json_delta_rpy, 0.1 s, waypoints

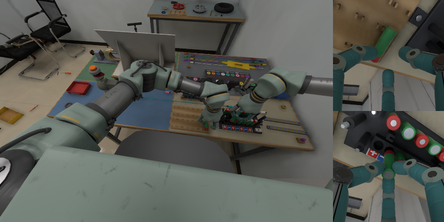R 420 -316 103, 0 0 -100, 1 -100 0, 12, tips 0 -14 146, 12 7 146, -12 7 146. L 383 -189 54, 0 -20 -98, 87 -48 10, 33, tips 0 24 147, 22 -12 146, -21 -13 147. Base. Camera 93 7 614, 51 8 -86, 14 -99 0

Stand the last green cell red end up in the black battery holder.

{"right": {"position": {"x": 1.7, "y": 2.3, "z": -8.0}, "rotation": {"roll": 0.7, "pitch": -0.2, "yaw": 0.0}, "grip": 0.00, "thumb": {"thumb_x": 0.0, "thumb_y": 15.0, "thumb_z": -8.0}, "index": {"index_x": -18.1, "index_y": -12.8, "index_z": -12.0}, "middle": {"middle_x": 17.2, "middle_y": -9.4, "middle_z": -10.8}}, "left": {"position": {"x": 0.0, "y": 0.0, "z": -15.0}, "rotation": {"roll": -0.2, "pitch": 0.4, "yaw": 0.5}, "grip": 0.24, "thumb": {"thumb_x": 0.0, "thumb_y": -0.5, "thumb_z": -0.1}, "index": {"index_x": 0.1, "index_y": -0.1, "index_z": 0.0}, "middle": {"middle_x": -0.1, "middle_y": 0.2, "middle_z": -0.2}}, "base": {"forward": 0.0, "left": -0.4, "turn_left": 0.0}}
